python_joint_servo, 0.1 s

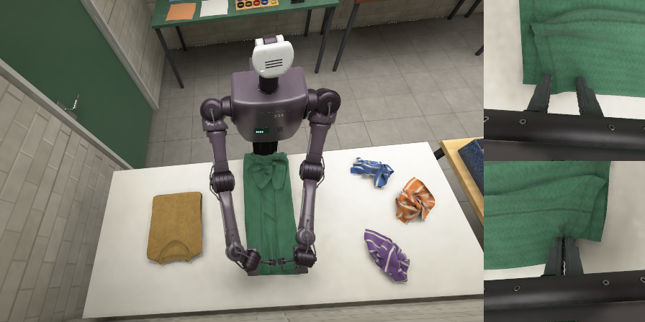R joints 53 -1 -16 29 -53 -74 -27, 635 -111 818, 0 0 -100, 100 -1 0, 2. L joints 41 -9 -10 47 2 -89 -79, 633 94 829, 0 -1 -100, -100 0 0, 32. Torso joints 779. Base. Camera 692 -66 2014, -45 -6 -89, 3 100 -9
right.servo_j([0.925, -0.020, -0.284, 0.499, -0.918, -1.298, -0.473])
right.gripper.move(0.002)
left.servo_j([0.709, -0.156, -0.170, 0.828, 0.041, -1.546, -1.383])
left.gripper.move(0.032)
torso.move(0.779)
base.move(0.000, 0.000, 0.000)

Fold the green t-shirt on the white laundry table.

left.servo_j([0.715, -0.158, -0.179, 0.796, 0.042, -1.516, -1.376])
